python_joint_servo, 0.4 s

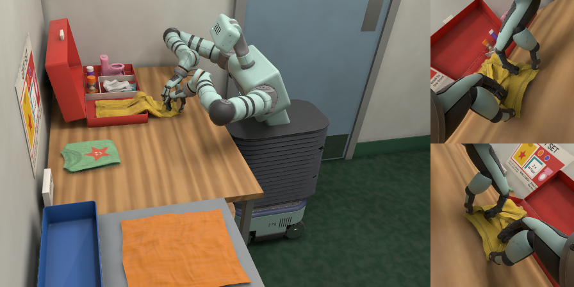R joints 118 63 -70 136 89 -90 109, 502 -30 805, 5 10 -99, 90 42 9, 31, tips 13 18 104, 18 61 106, 3 61 105. L joints 118 69 -71 138 88 -85 105, 503 54 804, 5 -11 -99, -90 42 -9, 30, tips 12 -18 104, 18 -61 105, 3 -61 105. Torso joints 30. Base. Camera 836 1610 1671, -27 -79 -55, -96 28 7
right.servo_j([2.059, 1.101, -1.225, 2.378, 1.550, -1.577, 1.904])
right.gripper.move(0.031)
right.move_thumb(0.013, 0.018, 0.104)
right.move_index(0.018, 0.061, 0.106)
right.move_middle(0.003, 0.061, 0.105)
left.servo_j([2.055, 1.209, -1.240, 2.415, 1.543, -1.491, 1.826])
left.gripper.move(0.030)
left.move_thumb(0.012, -0.018, 0.104)
left.move_index(0.018, -0.061, 0.105)
left.move_middle(0.003, -0.061, 0.105)
torso.move(0.030)
base.move(0.000, 0.000, 0.000)

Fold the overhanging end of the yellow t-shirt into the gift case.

right.servo_j([2.029, 1.094, -1.237, 2.385, 1.507, -1.573, 1.913])
right.gripper.move(0.030)
right.move_thumb(0.013, 0.017, 0.104)
right.move_index(0.018, 0.061, 0.105)
left.servo_j([2.025, 1.202, -1.250, 2.421, 1.500, -1.487, 1.835])
left.move_middle(0.004, -0.061, 0.105)
